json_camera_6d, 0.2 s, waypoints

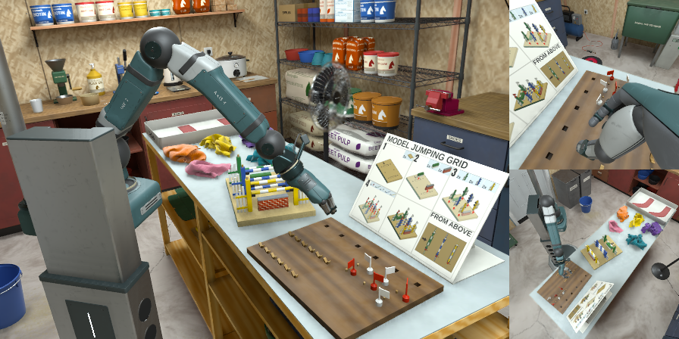R 195 99 1119, 42 54 73, 51 52 -68, 15, tips 15 26 125, 15 68 125, 7 44 74. Base. Camera 684, -7 -93 -37
{"arm": {"position": [0.195, 0.099, 1.119], "rotation": [0.752, -0.657, 0.057, 0.509, 0.523, -0.684], "gripper": 0.015, "thumb": [0.015, 0.026, 0.125], "index": [0.015, 0.068, 0.125], "middle": [0.007, 0.044, 0.074]}, "base": [0.000, 0.000, 0.000]}

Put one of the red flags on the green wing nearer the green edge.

{"arm": {"position": [0.211, 0.145, 1.077], "rotation": [0.710, -0.699, 0.082, 0.510, 0.431, -0.744], "gripper": 0.015, "thumb": [0.015, 0.026, 0.125], "index": [0.015, 0.067, 0.125], "middle": [0.007, 0.044, 0.075]}, "base": [0.000, 0.000, 0.000]}
